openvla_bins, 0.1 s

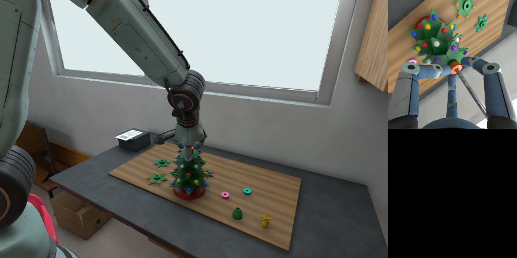R -16 65 671, 0 60 80, 1 -80 60, 28, tips 0 -12 132, 24 14 147, -24 13 147. Base. Camera 482, 0 -93 -36

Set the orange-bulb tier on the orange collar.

128 127 126 128 128 128 53 128 128 128 128 128 128 128 128 128 128 128 128
